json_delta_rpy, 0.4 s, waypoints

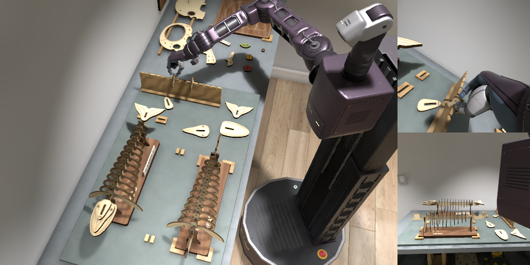R 503 -447 152, 16 11 -98, 86 -50 9, 4, tips 13 27 104, 13 52 106, 5 37 62, -8 34 56, -18 33 50. Base. Camera 637 659 1289, -12 -57 -81, -98 21 0

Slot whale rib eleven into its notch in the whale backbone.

{"arm": {"position": {"x": 1.2, "y": 0.1, "z": -3.7}, "rotation": {"roll": 0.0, "pitch": -0.1, "yaw": 0.1}, "grip": 0.05, "thumb": {"thumb_x": 0.0, "thumb_y": 1.4, "thumb_z": 0.5}, "index": {"index_x": 0.5, "index_y": -2.9, "index_z": 0.0}, "middle": {"middle_x": 0.0, "middle_y": 0.6, "middle_z": -0.5}, "ring": {"ring_x": 0.0, "ring_y": -0.1, "ring_z": 0.0}, "little": {"little_x": 0.1, "little_y": 0.0, "little_z": 0.1}}, "base": {"forward": 0.0, "left": 0.2, "turn_left": 0.0}}
